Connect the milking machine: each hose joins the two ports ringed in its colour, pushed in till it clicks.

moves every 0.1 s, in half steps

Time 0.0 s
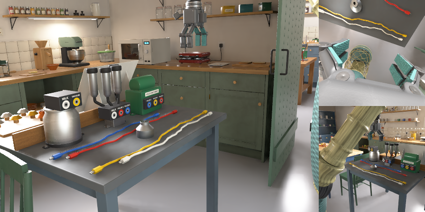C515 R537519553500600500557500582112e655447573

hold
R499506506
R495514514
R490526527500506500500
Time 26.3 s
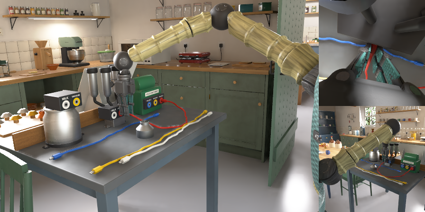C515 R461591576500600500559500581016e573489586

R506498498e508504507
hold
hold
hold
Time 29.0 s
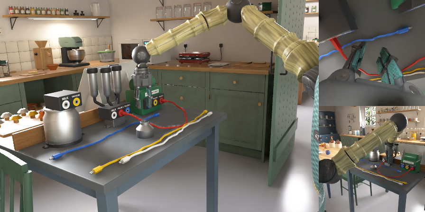C515 R481586590500600500596500527040e592481594

R535514531500562500500e520486500
R532514533500562500500e518486497
R531514535499562498500e514486495
R531516535499560498500e511486494
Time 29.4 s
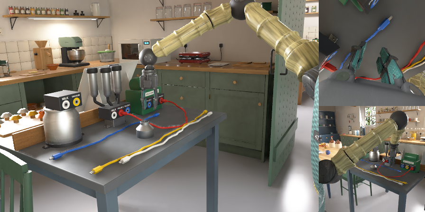C515 R488589597500600499598500480040e597478593

R528516534502556499500e506486495
R522516533502550499500e502490496
R515518537500538500500e499498498
R507520537500526500500e494508502
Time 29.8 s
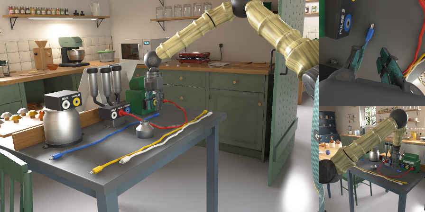C515 R493593605500600500584500446040e598477593

R497518530500514500500e491514504
R491514522e485514503
R488506511e487510502
R492502506502500499500e490506500
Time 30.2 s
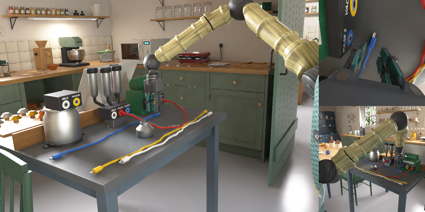C515 R492597610500600499581500441040e595480594

hold
R499500498
hold
R498498497
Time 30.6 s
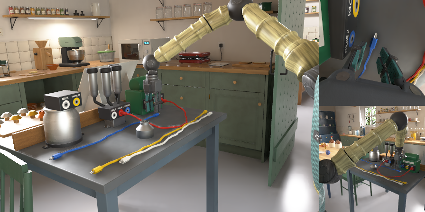C515 R491597611500600500580500441040e595480594

hold
hold
R503498500
hold
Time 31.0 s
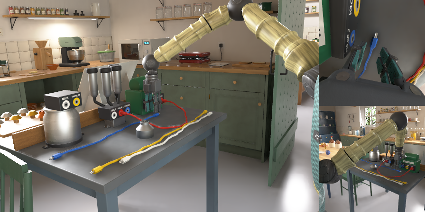C515 R491597611500600500580500441040e594480593

hold
R500500497
hold
R500500497
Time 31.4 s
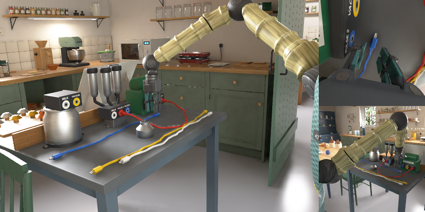C515 R491597611500600500580500441040e595480593

hold
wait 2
R499506498500500500492
R498516497
R498526497
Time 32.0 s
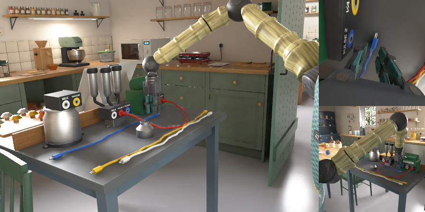C515 R491600611500600500580500441032e593481593

R499528498
R499522498
R499514498501500502500e500510507
R502506499e503508508
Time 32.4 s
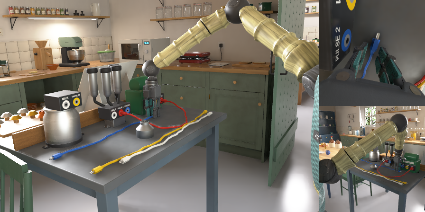C515 R490604611500600500581500441032e592483594

R502502499e502504503
Re500502500
R499500498500500500468
R500498500
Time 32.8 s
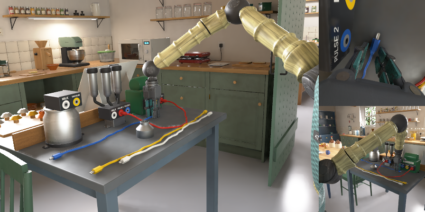C515 R490605611500600500581500441022e592483594

hold
R502498499
hold
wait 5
R500496500
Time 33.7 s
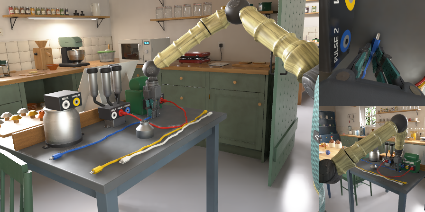C515 R490605611500600500581500441016e592483594

hold
R502498499
hold
R502492499
R502478499
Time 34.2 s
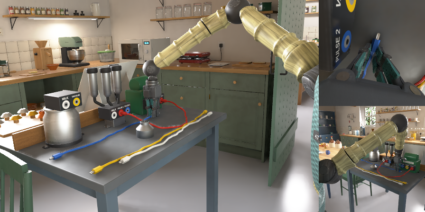C515 R491603611500600500581500441016e592483594

R505466496500496500500
R510462493500488500500
R514466492500476500500
R517474493500462500500e532502516
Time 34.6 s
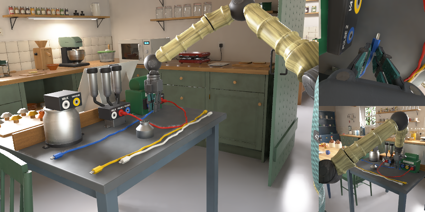C515 R493596610500600500588500452016e597480594

R518482491500452500500e537510523
R520488490500442500500e536514525
R523490488502436499500e536516525
R529494489502434499500e540520528
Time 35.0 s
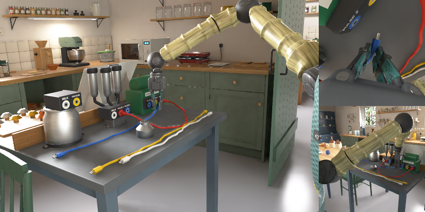C515 R498594608500600500600500495016e605483600

R530496490500434500500e543524528
R527496490500434500500e542524526
R527496493500434500500e539524526
R528494494500434500500e539526526
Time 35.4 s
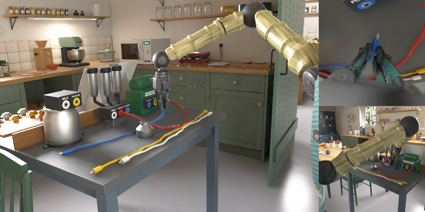C515 R504593606499600500590501543016e614488606

R521492502500438500500e534528522
R514494512502442499500e524530519
R500496520502450499500e511526514
R488496521500462500500e497520510
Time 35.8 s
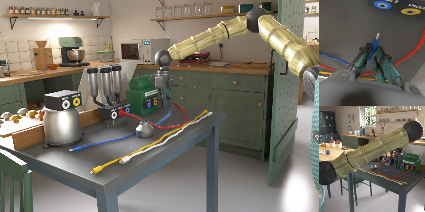C515 R506592610500600500565500576016e620494610

R483498520500474500500e486514505
R479498518e480508500
R481498514e480502497
R484496509e488500497
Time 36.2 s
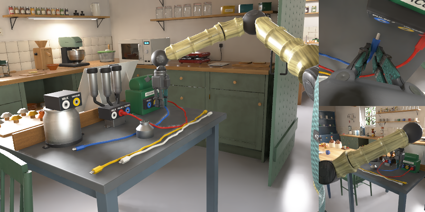C515 R501592614500600499559500581016e616496611

R492496503e493500498
R497498500e497502500
R498498497
hold
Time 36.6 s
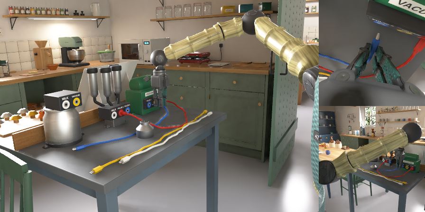C515 R500592614500600500559500581016e615496610

hold
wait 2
R503498500
hold
hold
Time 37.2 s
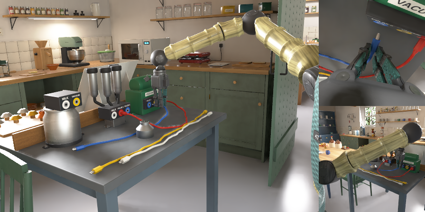C515 R501592614500600500559501581016e615496610

hold
R494500502
R488502504502498499500
R486502505
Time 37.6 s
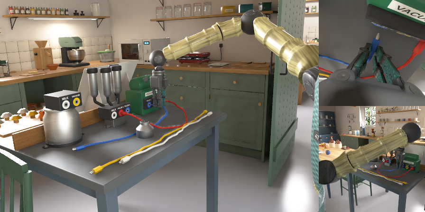C515 R499593615500600500559500581016e613496610

R489500506
R492498509
R489498508
R486498508
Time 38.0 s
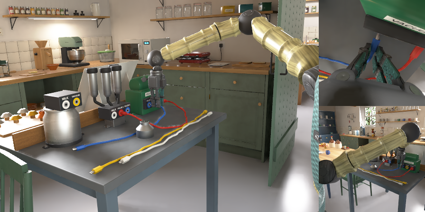C515 R496593617500600500559500581016e611496609

R488498507501500502500
hold
R495498504
hold
hold
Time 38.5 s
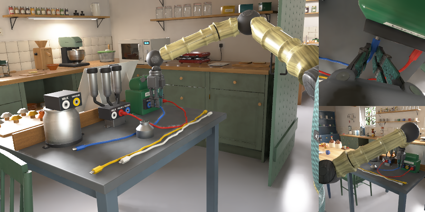C515 R496593617500600500558500581016e609496609

R489498508
R481498514502502503500
R475498521504502505500e486504498
R469498523505500506500e484506499
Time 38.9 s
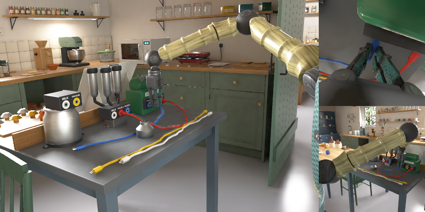C515 R494593618501600499559500581016e607497608

R471498521e489502498
R481498514
R494498505505500506500
R503498498504500505500
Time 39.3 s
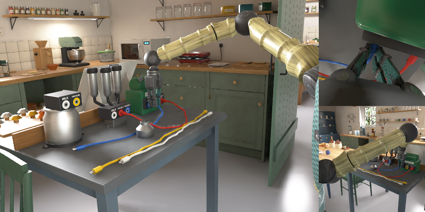C515 R493593619500600500559500581016e606497608

R508496494502500503500
R510496493
R510496493500500500500
hold
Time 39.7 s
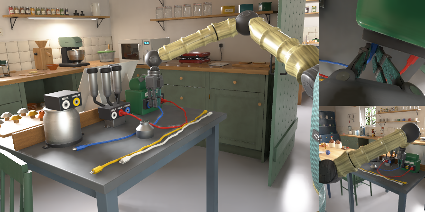C515 R493593619499600500558500581016e608496608

hold
R504496495500502497516
R500496497
hold
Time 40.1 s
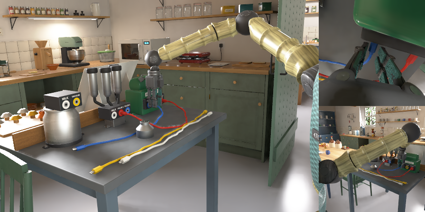C515 R494593619500600500559500581032e607495608

R499498496500500500500
R498500497
R499500498
hold
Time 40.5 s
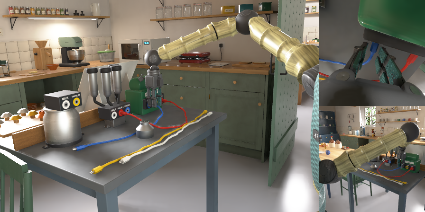C515 R493592618500600501559500581032e607495608

hold
hold
hold
hold
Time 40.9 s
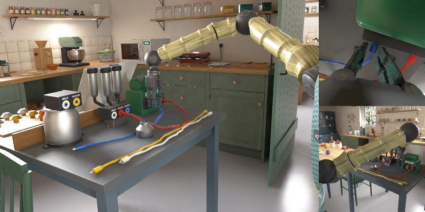C515 R493593619500600500559500581032e607496608

R502496499
hold
R501496494
hold
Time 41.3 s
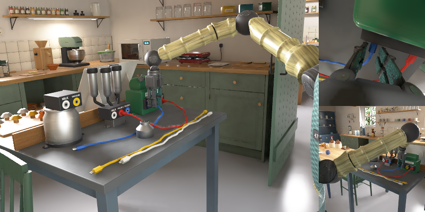C515 R493593619500600500559500581032e607496608

R499498496
hold
R500496497
R504488495
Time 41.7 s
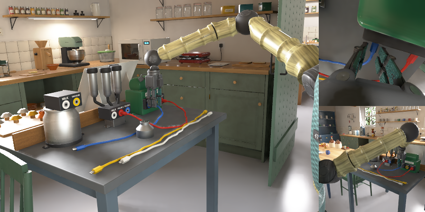C515 R493592619500600500559500581032e607496608

R504476489e511498502
R498460474e506486495
R490452453e497472485
R471454424e474462472
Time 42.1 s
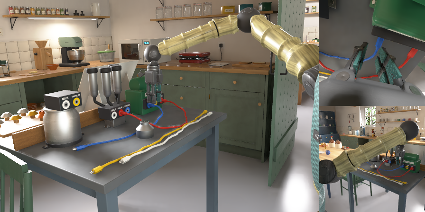C515 R492585613499600500559500581032e608492607

R456464400502498499512e453462463
R444474387502488499500e439468458
R437484385500474500500e433480460
R439492391500462500500e434494464
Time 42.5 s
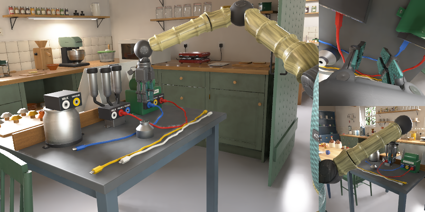C515 R481579591500600501551499586044e596484597

R442498398500454500500e437502469
R444504407498450501500e437506469
R444508414497450500500e438506466
R444512414497450500500e435510463
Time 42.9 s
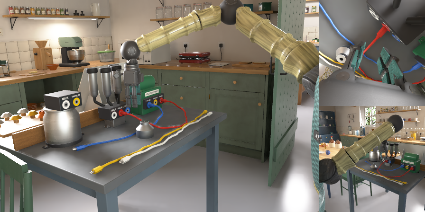C515 R469579569500600501517499598044e581484589

R445510409498450501500e437510462
R446510403500448503500e438512459
R444514404500448503500e435516456
R445522409500450500500e434520454
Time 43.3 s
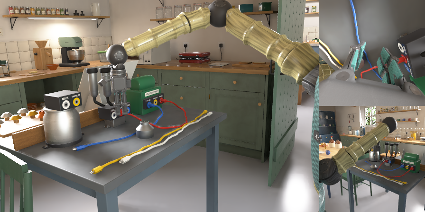C515 R457582549500600501479500598044e567487579

R445526412500450500500
R445526409498452501500
R444526407500456503500
R441528410501468502500e435530439
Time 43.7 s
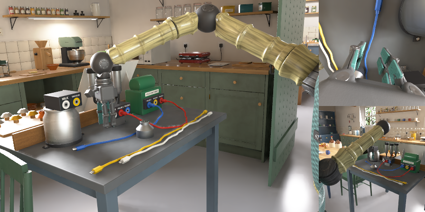C515 R444588529500600500446500584044e552491566

R435530416500480500500
R438530436498490501500
R446526460
R459518485
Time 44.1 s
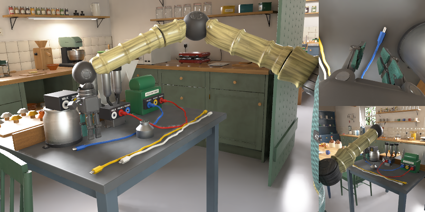C515 R431595515501600500438500578044e539499553

R470514500
R480508507
R490504507
R496502505501500502500
